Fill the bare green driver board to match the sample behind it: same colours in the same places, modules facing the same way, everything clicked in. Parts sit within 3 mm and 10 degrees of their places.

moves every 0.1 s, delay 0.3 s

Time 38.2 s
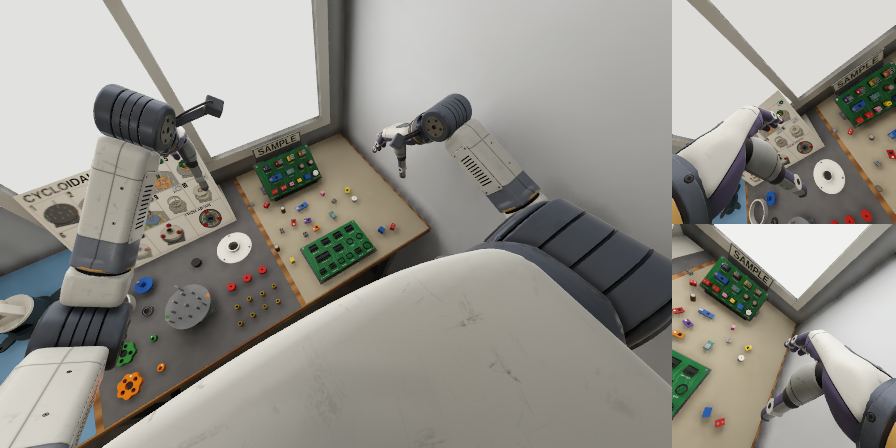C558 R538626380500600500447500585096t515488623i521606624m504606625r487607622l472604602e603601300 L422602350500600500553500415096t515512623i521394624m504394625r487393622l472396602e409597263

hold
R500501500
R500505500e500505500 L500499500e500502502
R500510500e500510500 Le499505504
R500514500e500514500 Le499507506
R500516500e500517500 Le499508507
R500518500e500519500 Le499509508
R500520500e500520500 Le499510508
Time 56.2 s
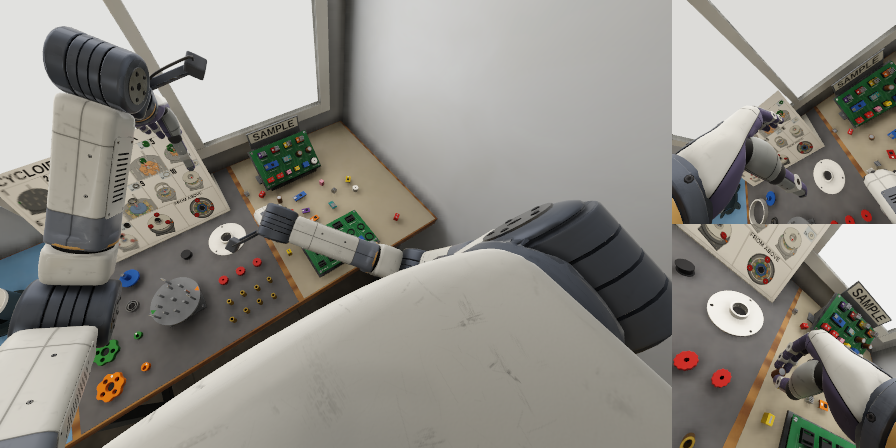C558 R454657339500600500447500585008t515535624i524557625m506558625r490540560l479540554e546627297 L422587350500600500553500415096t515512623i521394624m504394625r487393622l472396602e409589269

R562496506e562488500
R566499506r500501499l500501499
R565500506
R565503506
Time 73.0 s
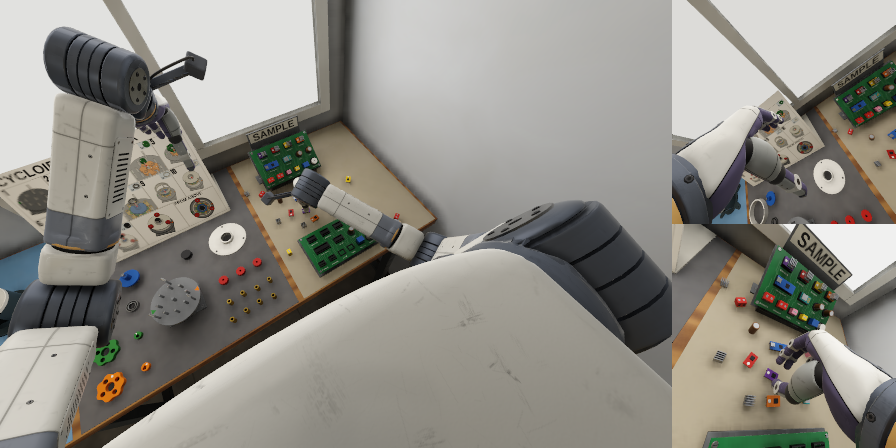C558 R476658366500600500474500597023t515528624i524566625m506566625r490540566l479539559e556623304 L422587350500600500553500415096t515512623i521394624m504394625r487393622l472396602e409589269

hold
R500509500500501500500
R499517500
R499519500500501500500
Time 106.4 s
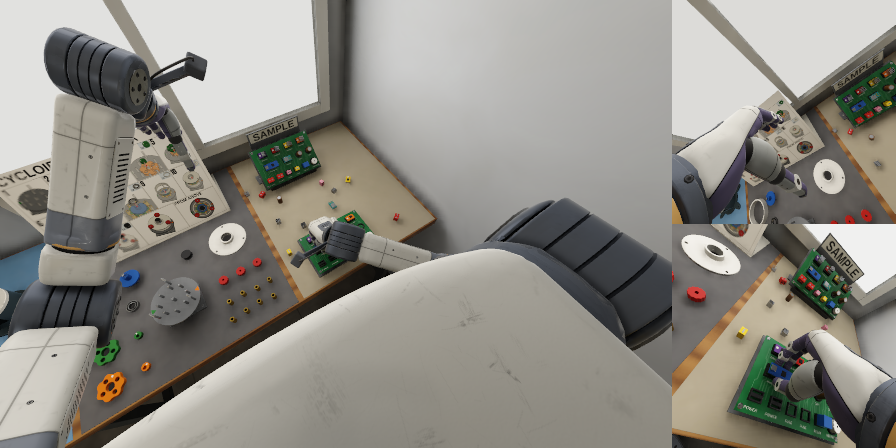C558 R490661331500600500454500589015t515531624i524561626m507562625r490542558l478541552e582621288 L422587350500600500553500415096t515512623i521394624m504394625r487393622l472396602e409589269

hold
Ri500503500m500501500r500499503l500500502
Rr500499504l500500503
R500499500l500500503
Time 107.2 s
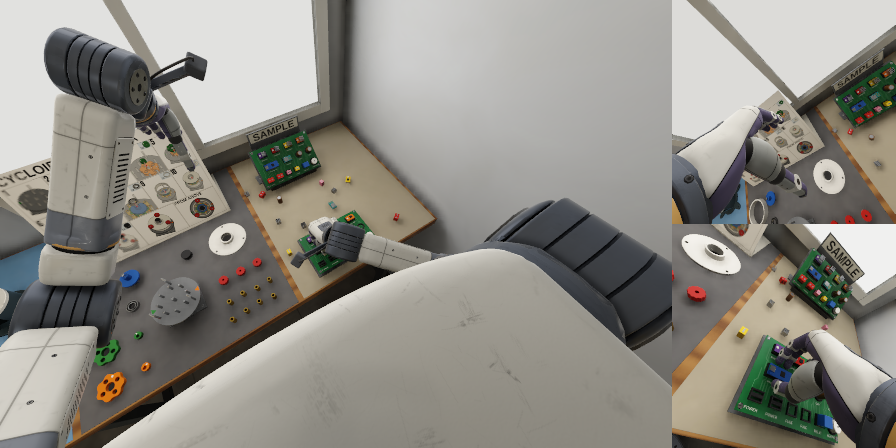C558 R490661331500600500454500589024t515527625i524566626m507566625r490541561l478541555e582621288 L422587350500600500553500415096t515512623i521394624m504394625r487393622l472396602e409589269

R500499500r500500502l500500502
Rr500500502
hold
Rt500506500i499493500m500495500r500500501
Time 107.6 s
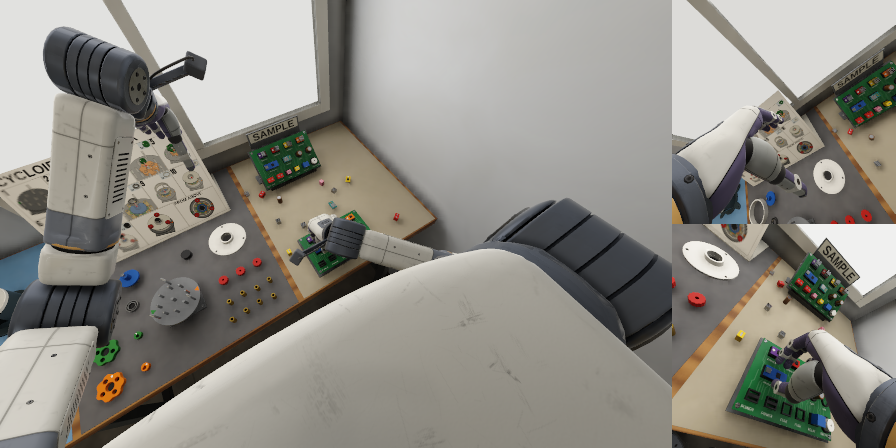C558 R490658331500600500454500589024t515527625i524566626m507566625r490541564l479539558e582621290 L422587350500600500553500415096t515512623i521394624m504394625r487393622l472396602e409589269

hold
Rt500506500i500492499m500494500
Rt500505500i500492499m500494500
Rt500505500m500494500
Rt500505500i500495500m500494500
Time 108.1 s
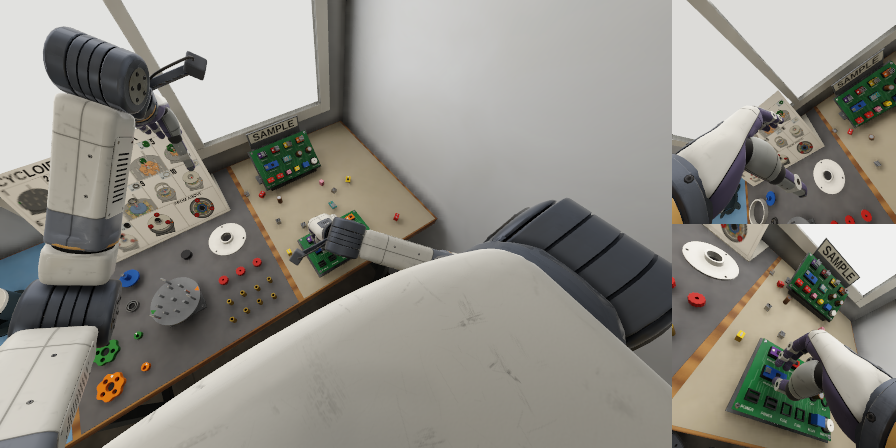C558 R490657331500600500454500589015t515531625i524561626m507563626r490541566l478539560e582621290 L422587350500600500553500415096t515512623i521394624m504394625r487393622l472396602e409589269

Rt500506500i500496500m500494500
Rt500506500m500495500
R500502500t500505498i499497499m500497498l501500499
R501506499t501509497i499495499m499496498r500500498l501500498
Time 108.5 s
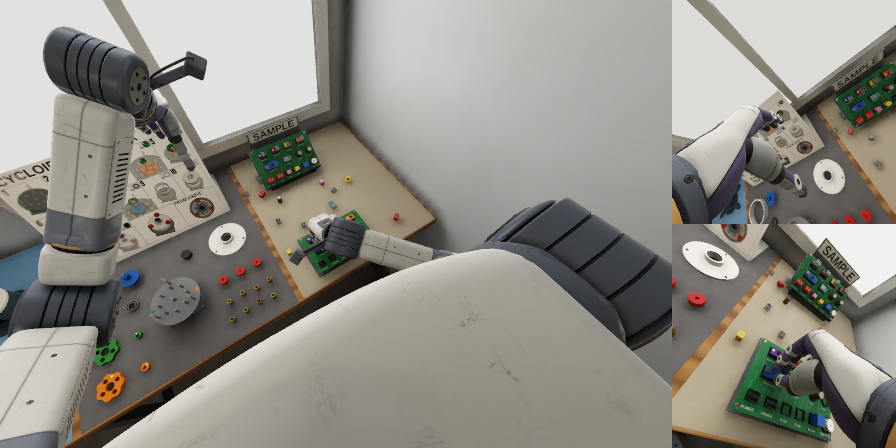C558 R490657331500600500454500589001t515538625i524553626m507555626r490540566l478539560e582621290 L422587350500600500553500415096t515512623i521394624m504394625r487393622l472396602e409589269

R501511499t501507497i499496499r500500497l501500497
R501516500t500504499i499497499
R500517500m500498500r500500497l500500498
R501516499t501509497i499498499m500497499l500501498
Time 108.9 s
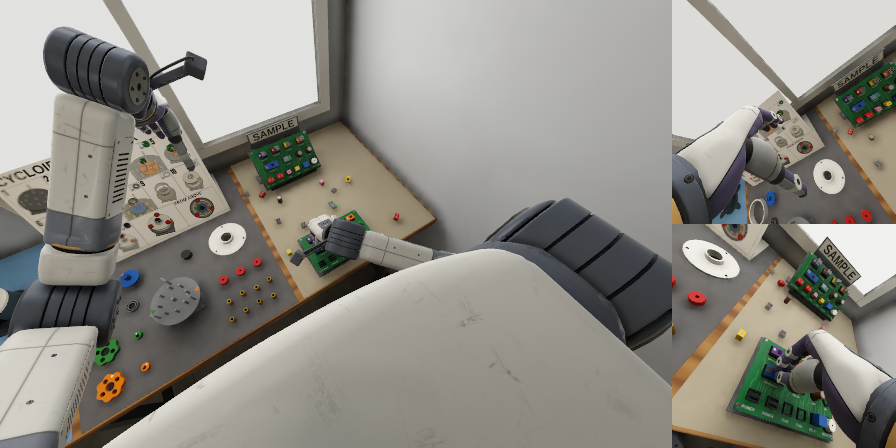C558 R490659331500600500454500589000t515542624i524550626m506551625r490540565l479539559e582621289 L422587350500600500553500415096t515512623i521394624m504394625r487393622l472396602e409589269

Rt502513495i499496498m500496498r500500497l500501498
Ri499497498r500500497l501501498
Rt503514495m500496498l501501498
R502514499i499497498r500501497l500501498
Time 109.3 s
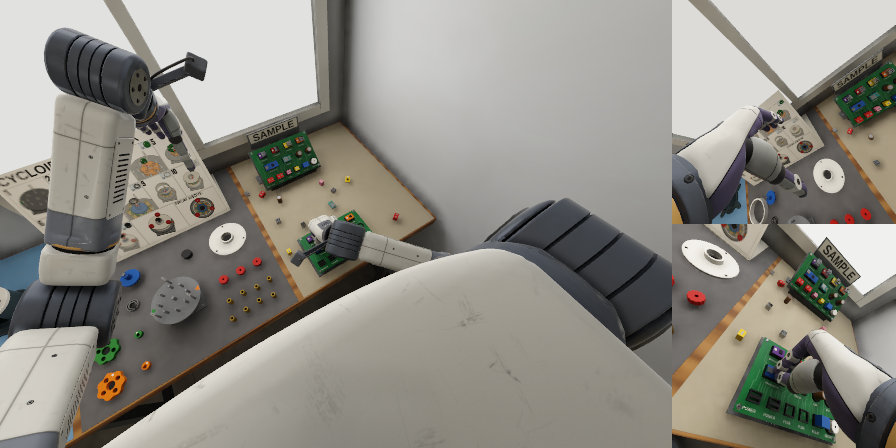C558 R489660332499600501454499589000t514541624i523548625m506549624r490540561l479540556e582621290 L422586350500600500553500415096t515512623i521394624m504394625r487393622l472396602e408589270

R502510499l500500498
R502505499l500501498
R501499499r500501499
R501493499i499496498r500501499l500501499
R501489499r500501499
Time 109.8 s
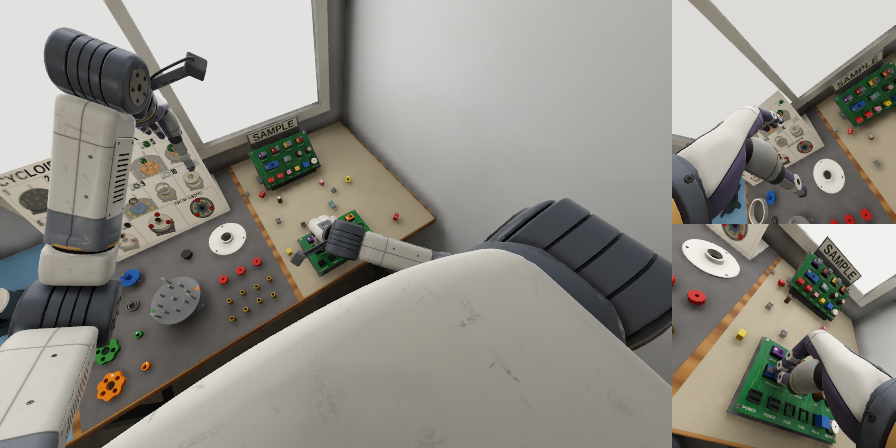C558 R489660332499600500454499589000t514542624i522547625m506549624r490541558l478541553e582621290 L422586350500600500553500415096t515512623i521394624m504394625r487393622l472396602e408589270

R502487499r500501499
R504486502501499500500i499497498
R509485505500497500500i500499500
R524487513500492500500t502507497i501504501m500500499r500499502l500499501e531476517
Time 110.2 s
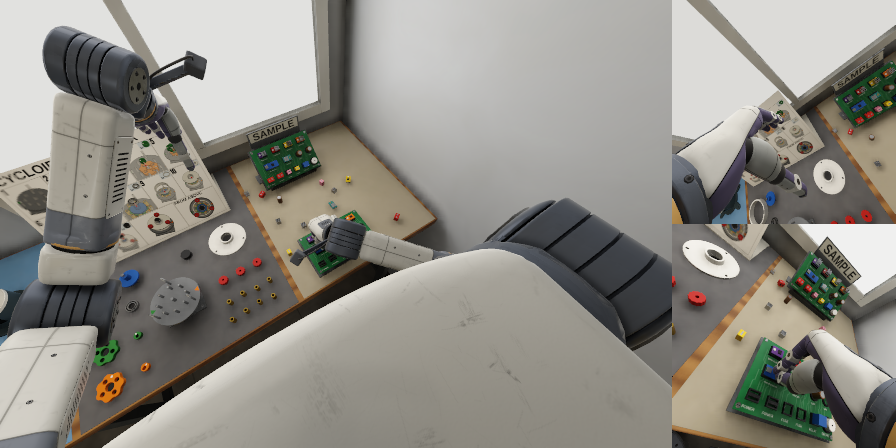C558 R490657330500600500454500589000t514542624i523547625m506549624r490542556l478542551e582621289 L422586350500600500553500415096t515512623i521394624m504394625r487393622l472396602e409589269

R540490519500487500500t501495500i501510501m500510501r500498506l500499502e552457522
R554495526500483500500t500486501i501516501m501515501l501498507
R561498528499480500500t500486501i501514500m500514501l501499505
R564500531500479500500i500510499r500500502
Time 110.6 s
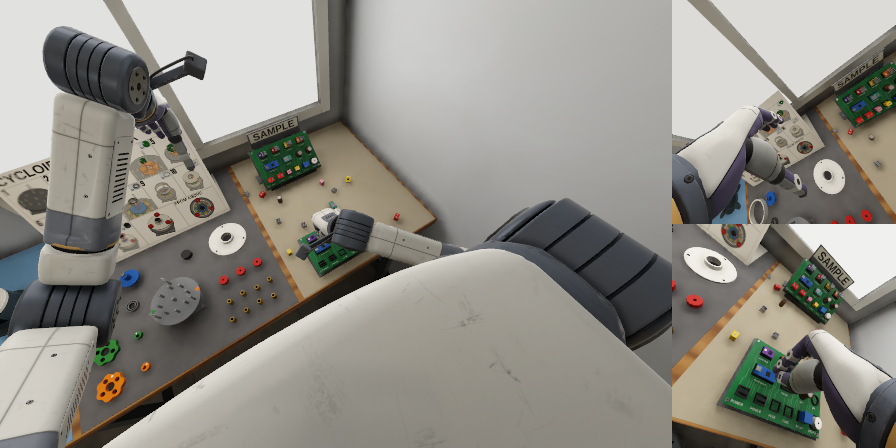C558 R495652333500600500450500586000t515542624i523549625m506550624r490542556l478542551e588617293 L422587350500600500553500415096t515512623i521394624m504394625r487393622l472396602e409589269

R562499530500480500500t500496500r500500502l500500502
R500500499499500503500r500500502 L508498502
R502502499499500502500r500500502
Rr500500502l500500501
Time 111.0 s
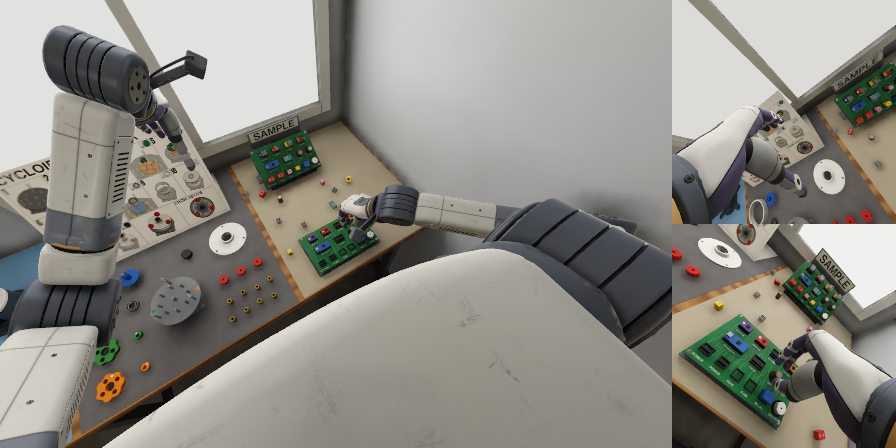C558 R514651341501600500433501574021t515529624i524565626m507565625r490541562l479540557e611593301 L423587350501600500553500415096t515512623i521394624m504394625r487393622l472396602e411589270

R500501500500500501500
Rl500499501
Rr500500501e498505496
Re496513487
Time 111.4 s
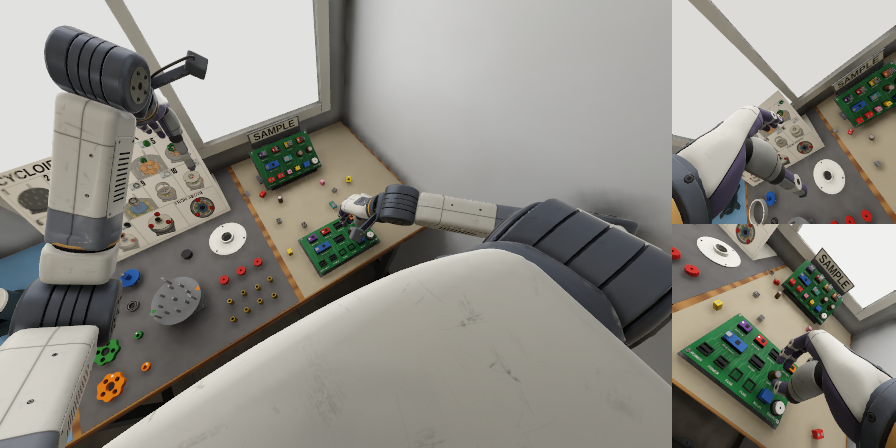C558 R512651341499600499433500574023t515528624i524566625m506566625r490541565l478540559e610594301 L423587350500600500553500415096t515512623i521394624m504394625r487393622l472396602e410589270

R500500500e493521478
R499500499e490526473
R499500499500500500500e488526472
Re487524473
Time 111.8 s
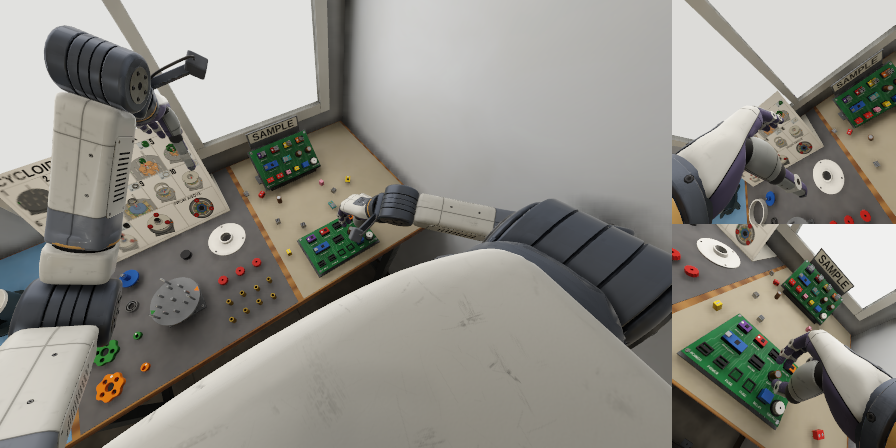C558 R511651341498600499433499574023t515528624i524566625m506566625r490540566l478539560e608596298 L423586350500600500553500415096t515512623i521394624m504394625r487393622l472396602e409589269

hold
hold
hold
L500500500
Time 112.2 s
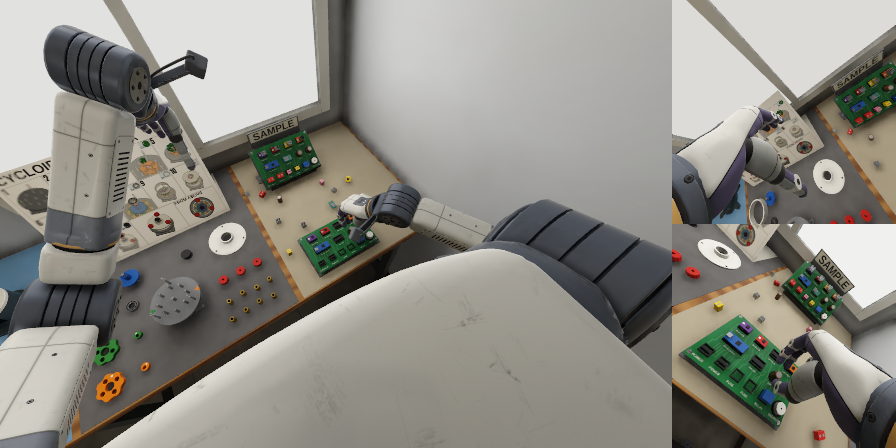C558 R511651341498600499433499574023t515528624i524566625m506566625r490541566l478539560e604606288 L423586350500600500553500415096t515512623i521394624m504394625r487393622l472396602e409589270

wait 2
B500505501
B500517501
B500532500
B500543499
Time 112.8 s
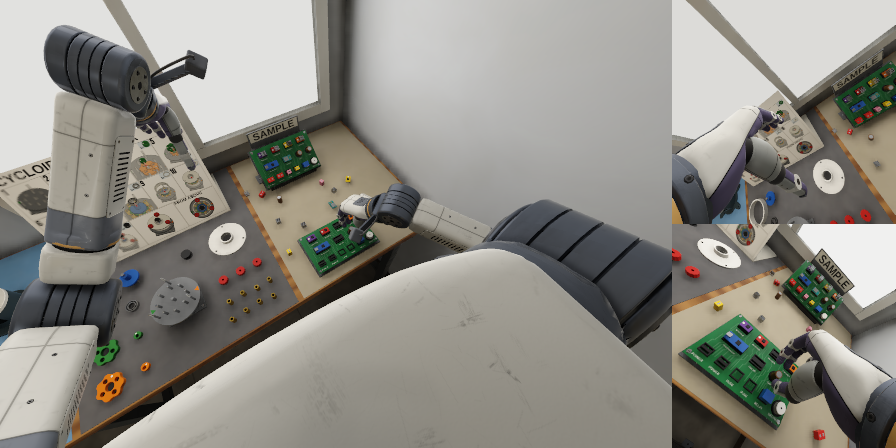C558 R511651341498600499433499574023t515528624i524566625m506566625r490541566l478539560e603607286 L423586350500600500553500415096t515512623i521394624m504394625r487393622l472396602e409589270

B500543500
B500534500
B500517500
hold
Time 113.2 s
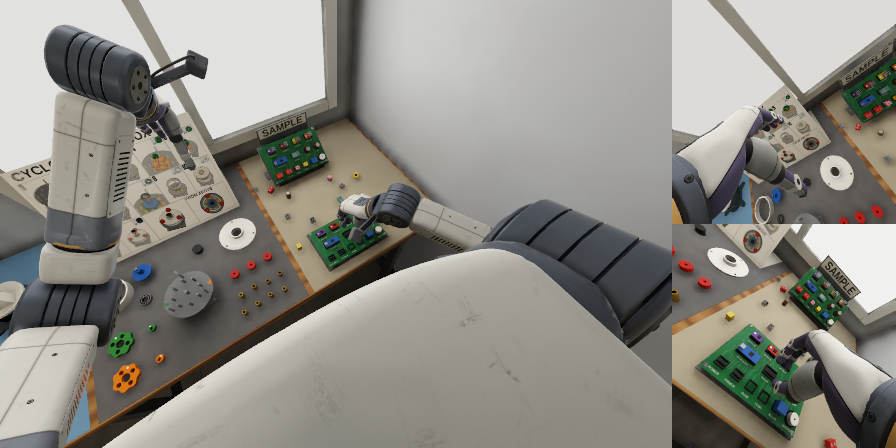C558 R511651340498600499433499574023t515528624i524566625m506566625r490541566l478539560e602607286 L423586350500600500553500415096t515512623i521394624m504394625r487393622l472396602e408589269

hold
hold
hold
hold
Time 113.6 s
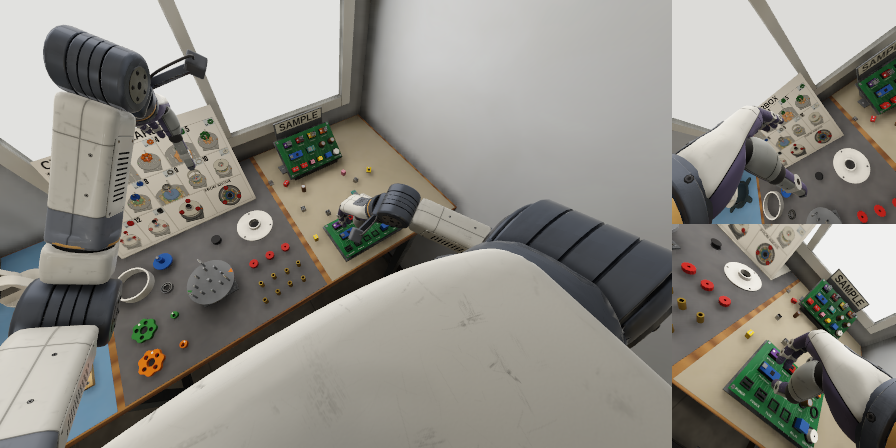C558 R512651341499600499433500574023t515528624i524566625m506566625r490541566l478539560e604607287 L423586350500600500553500415096t515512623i521394624m504394625r487393622l472396602e410589270

hold
hold
hold
hold
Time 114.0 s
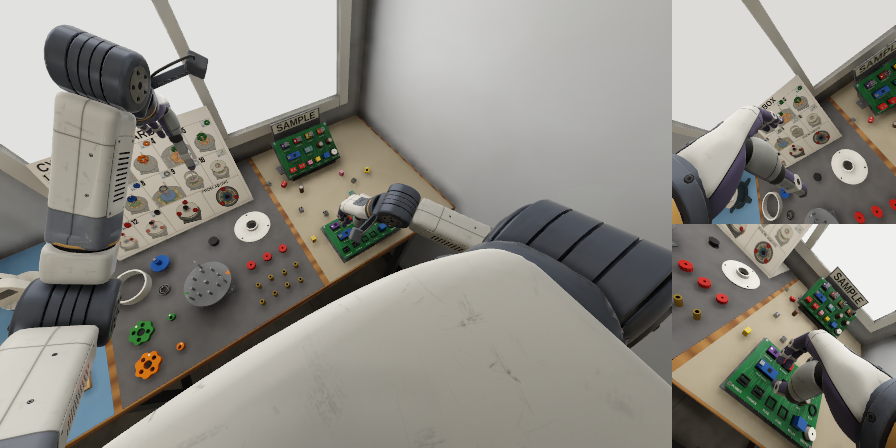C558 R512651341498600499433499574023t515528624i524566625m506566625r490541566l478539560e604607287 L423586350500600500553500415096t515512623i521394624m504394625r487393622l472396602e409589270

hold
R495499505500504500500t500499500i500501500m500501500
R489499513500510500500
R479499525500518500500
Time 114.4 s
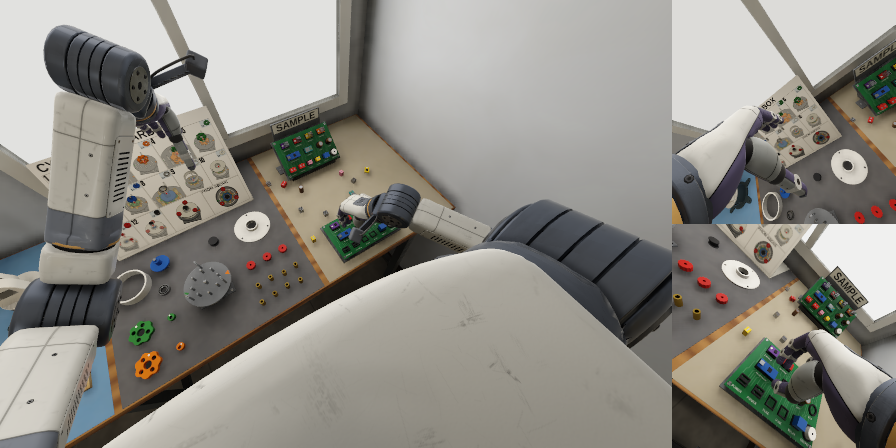C558 R511651341498600499433499574023t515528624i524566625m506566625r490541566l478539560e603607286 L423586350500600500553500415096t515512623i521394624m504394625r487393622l472396602e409589269

R469499535500526499500
R461498543500533499500
R458498547500536499500
R457498549501537499500
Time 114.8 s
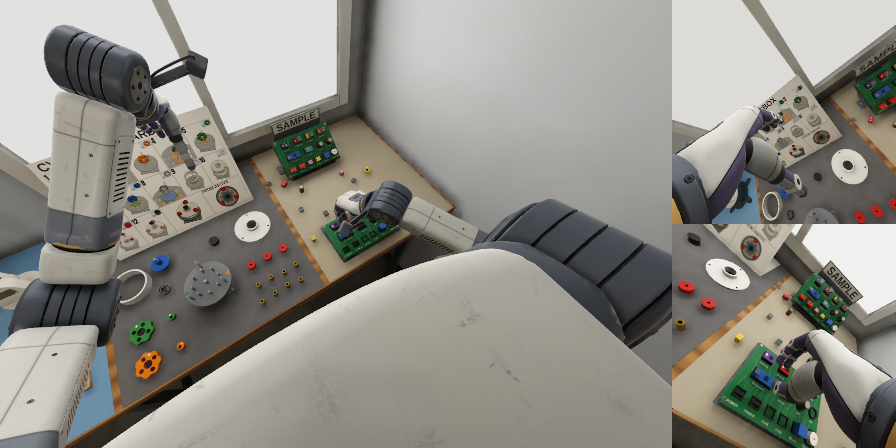C558 R507651346498600499443499582025t515527625i524567625m507567625r490541566l478539560e595613287 L423586350500600500553500415096t515512623i521394624m504394625r487393622l472396602e409589270

R456500549501538499500
R456502548500537499500e420492536
R457505547500536499500e433477548
R466508541501531498500e446474541
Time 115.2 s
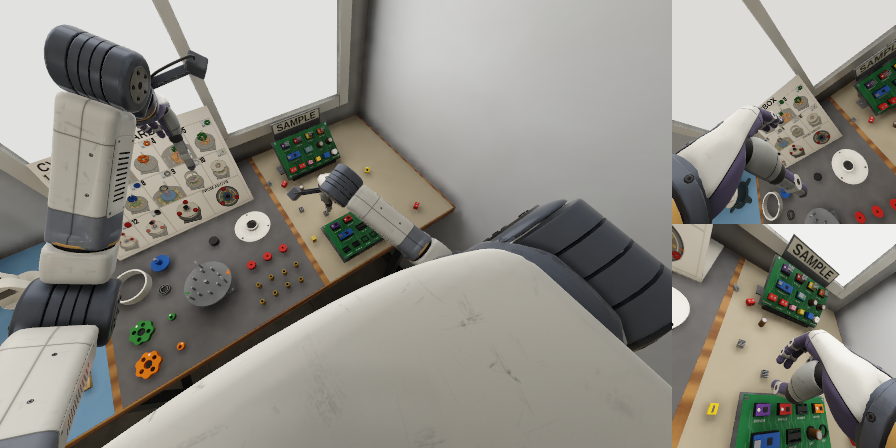C558 R492650364498600499486500599025t515527625i524567625m507567625r490541566l478539560e562626294 L423586350500600500553500415096t515512623i521394624m504394625r487393622l472396602e409589270

R474511532501525499500e452477526
R484512519501515500500
R492509508501507500500
R498506502
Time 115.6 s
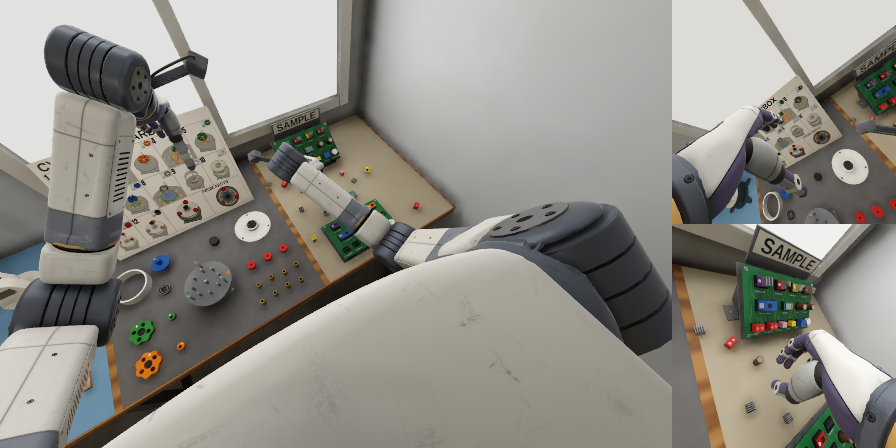C558 R475652382500600499534501594025t515527625i524567625m507567625r490541566l478539560e534620310 L423586350500600500553500415096t515512623i521394624m504394625r487393622l472396602e409589270

hold
hold
hold
hold
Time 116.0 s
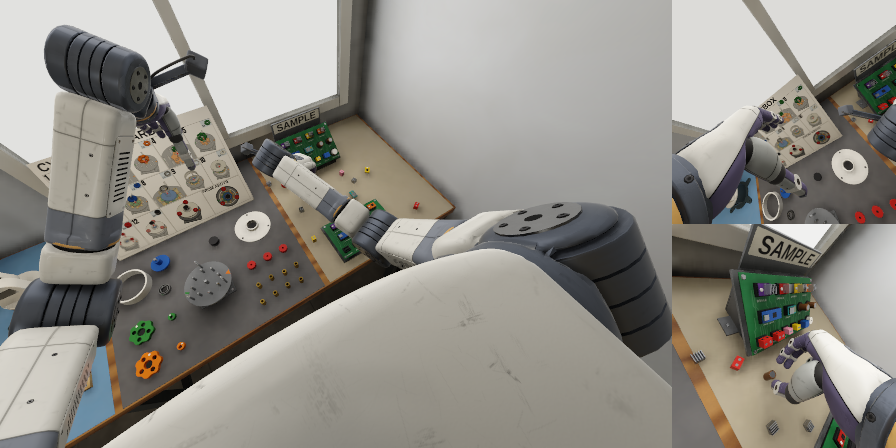C558 R471655387500600500547500588025t515527625i524567625m507567625r490541566l478539560e524616313 L423586350500600500553500415096t515512623i521394624m504394625r487393622l472396602e409589270

R501509500
R501518501
R500521501
R499515500
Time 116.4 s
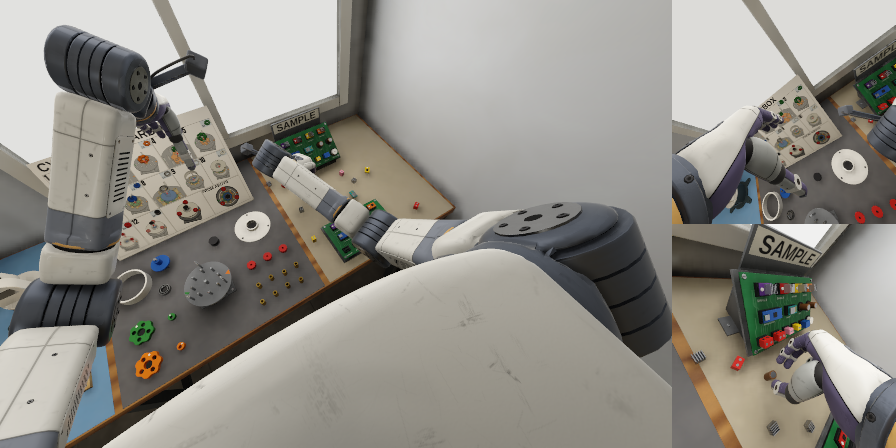C558 R471656387500600500547500588025t515527625i524567625m507567625r490541566l478539560e525616313 L423586350500600500553500415096t515512623i521394624m504394625r487393622l472396602e409589270

R500509500
Rt500506500i500496500m500495500
R500501500
Ri500496500m500495500
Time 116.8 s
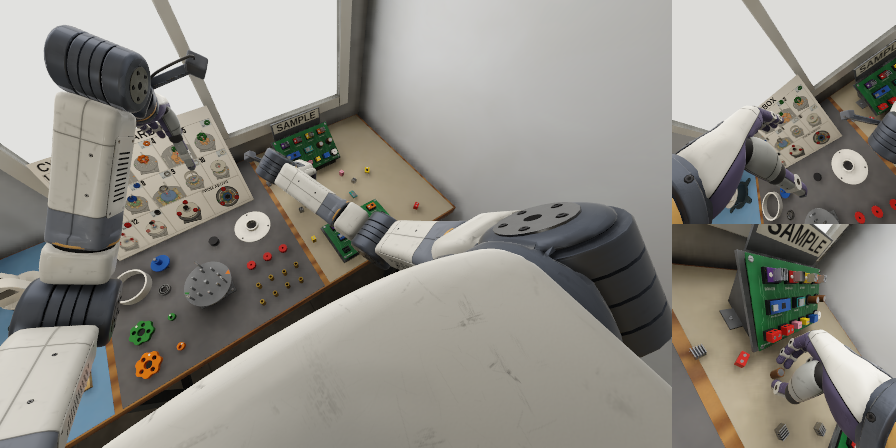C558 R471663387500600500547500588025t515527625i524567625m507567625r490541566l478539560e524617312 L423586350500600500553500415096t515512623i521394624m504394625r487393622l472396602e409589270

Rt500505500i500496500m500495500
Rt500505500i500496500m500495500
Rt500505500i500496500m500495500
Rt500500499i500496500m500500499
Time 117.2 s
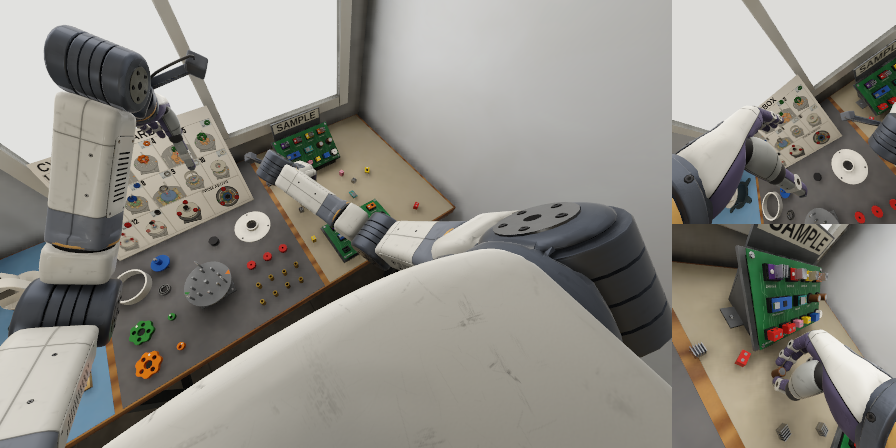C558 R471664387500600500547500588015t515532625i524563625m506562625r490541566l478539560e524617312 L423586350500600500553500415096t515512623i521394624m504394625r487393622l472396602e409589270

Rt500503499i500499500m500498499
Rt501508497i499499499m500496498r500500499l501500499
Rt501513496i499497498m499494498r500500497l501500497
R500499500t501511497
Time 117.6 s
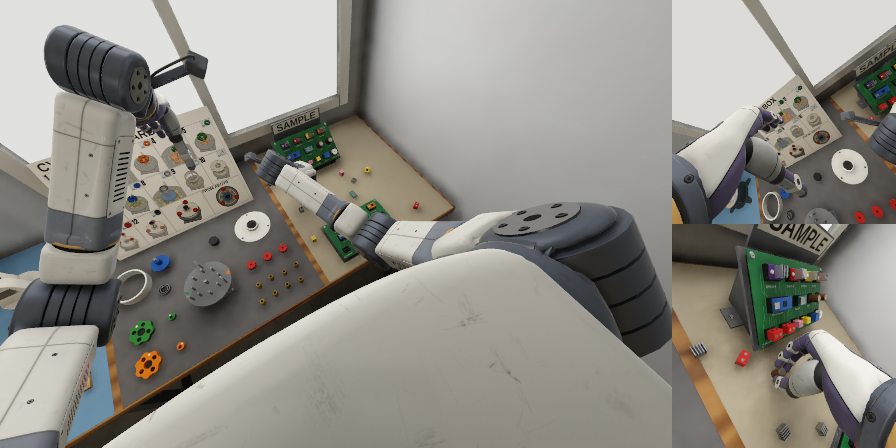C558 R471664387500600500547500588010t515534625i524559626m507559626r490541566l478539560e524617312 L423586350500600500553500415096t515512623i521394624m504394625r487393622l472396602e409589270

R501493500r500500497l501500497
R501485500r500500497l501501497
R504477499500498500500
R509472496500496500500r500500497l500500498
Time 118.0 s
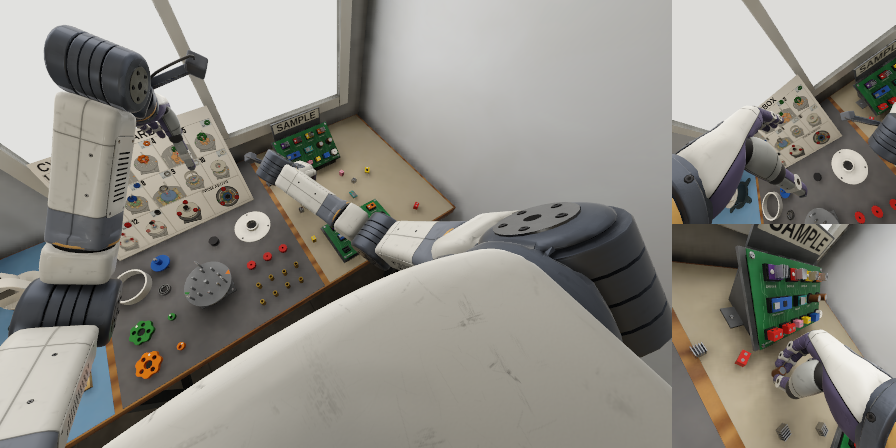C558 R471663387500600500547500588008t515536624i524560625m506559625r490540563l479539557e524617312 L423586350500600500553500415096t515512623i521394624m504394625r487393622l472396602e409589270

R523473491500490500500i499495499r500500497l500500498e535507502
R536479486499484500500e555510498
R550490481499478500500t500511497m500494498r499501498l500501498e572511491
R557497477499474500500t500512496i499494498m500493497r499501498e582508483
